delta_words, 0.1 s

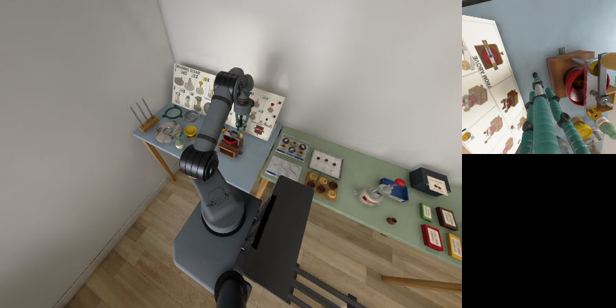R 64 726 702, -1 100 -2, 2 -2 -100, 29. Camera 846, 0 83 56, 100 0 0

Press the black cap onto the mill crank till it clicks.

R left 1 down 46 away 7 tipaway 1
